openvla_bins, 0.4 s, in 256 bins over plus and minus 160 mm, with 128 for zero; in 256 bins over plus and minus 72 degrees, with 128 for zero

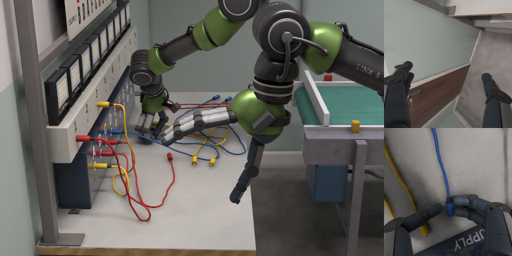R -115 32 1676, -9 94 34, -49 25 -84, 17, tips 0 -18 128, 12 17 131, -12 16 130. L 19 58 897, -70 68 22, 71 64 29, 126, tips 0 75 145, 12 -74 147, -12 -74 147. Base. Camera 645, -2 -93 -37

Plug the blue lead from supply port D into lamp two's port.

128 129 128 128 128 128 19 128 130 128 128 124 128 128 130 128 128 128 128 128 128 128 255 128 128 128 128 128 128 128 128 128 128 128 128
